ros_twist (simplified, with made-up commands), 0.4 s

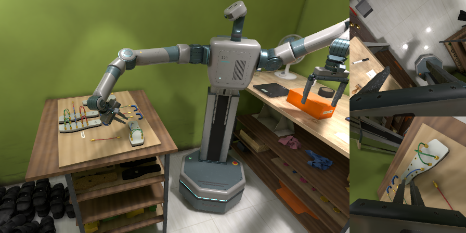R 408 -616 113, -63 30 -72, 64 -32 -70, 18. L 472 380 370, 0 0 -100, 0 -100 0, 128. Base. Camera 1527 -204 833, -86 -9 -51, -12 99 4

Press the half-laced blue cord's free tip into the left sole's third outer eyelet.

right_twist: {linear: {x: -0.019, y: -0.001, z: -0.005}, angular: {x: -0.10, y: 0.09, z: -0.07}}
right_gripper: {position: 0.018}
left_twist: {linear: {x: 0.000, y: 0.000, z: 0.000}, angular: {x: 0.00, y: 0.00, z: 0.00}}
left_gripper: {position: 0.128}
cmd_vel: {linear: {x: 0.000, y: 0.000}, angular: {z: 0.000}}
